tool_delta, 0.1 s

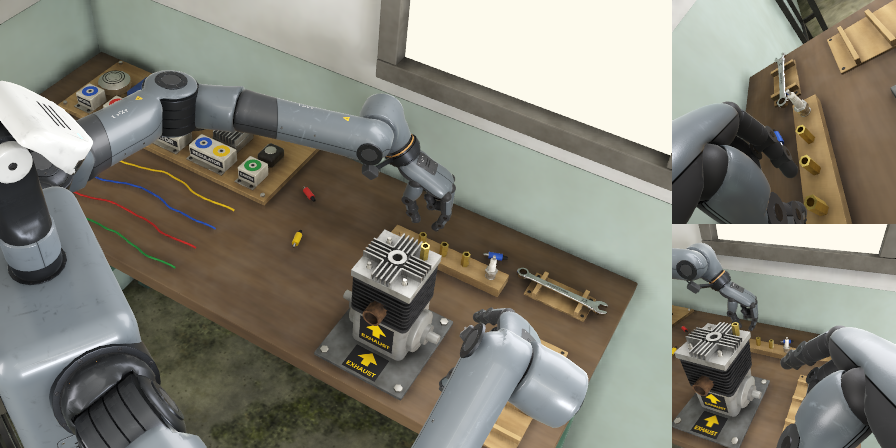R 195 940 683, -48 83 30, 54 0 84, 71, tips 16 -13 122, 29 105 124, 6 44 75, -13 40 66. L 190 1131 1118, -1 100 0, -97 -1 25, 11, tips 17 -27 123, 25 -65 125, 6 -44 75, -13 -40 66. Base. Camera 1219, 1 72 70, 100 -2 0

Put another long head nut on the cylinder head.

R500500500500500500499t500500500i500500500m500500500r500500500 L500499514500500500501t500500500i500501500m500500500r500500500 B500500500
